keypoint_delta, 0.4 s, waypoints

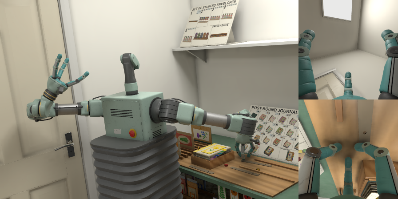R 468 729 1935, -1 99 14, -99 0 -12, 34, tips 0 -25 146, 21 12 146, -22 13 146. L -359 76 1566, 64 -75 16, 76 64 -8, 142, tips 0 82 147, 71 -41 147, -71 -41 147. Base. Camera 756, -2 17 98, 99 11 0

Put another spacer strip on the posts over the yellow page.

R484500487504501501495501500t500500500i500500500m500500500 L500500499501500501500500503 B500500501
